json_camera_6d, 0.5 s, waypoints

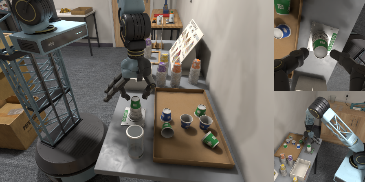R -3 18 697, 1 82 57, -100 6 -7, 48, tips 0 -37 176, 30 122 159, 0 35 178, -30 123 159. Base. Camera 1387, -2 -82 -58
{"arm": {"position": [-0.003, 0.018, 0.697], "rotation": [0.091, 0.565, -0.820, -0.996, 0.056, -0.072], "gripper": 0.048, "thumb": [0.000, -0.037, 0.176], "index": [0.030, 0.122, 0.159], "middle": [0.000, 0.035, 0.178], "ring": [-0.030, 0.123, 0.159]}, "base": [0.000, 0.000, 0.000]}

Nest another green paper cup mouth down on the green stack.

{"arm": {"position": [0.090, 0.056, 0.650], "rotation": [0.030, 0.436, -0.899, -1.000, 0.013, -0.027], "gripper": 0.051, "thumb": [0.000, -0.038, 0.176], "index": [0.030, 0.125, 0.156], "middle": [0.000, 0.036, 0.178], "ring": [-0.030, 0.124, 0.157]}, "base": [0.000, 0.000, 0.000]}
